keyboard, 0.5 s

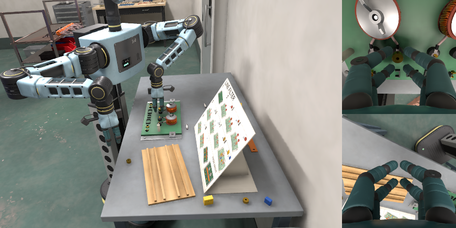R -257 562 739, 0 100 0, -42 0 91, 3, tips 19 -9 131, 19 9 131, -19 9 131, -19 -10 131. L -105 667 1145, 0 100 0, -1 0 -100, 18, tips 19 16 131, 19 -18 132, -19 -15 131, -19 16 131. Base. Camera 713, -3 53 85, 100 6 0

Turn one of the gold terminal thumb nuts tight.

R> a1 s1 L> a23 s12 x3
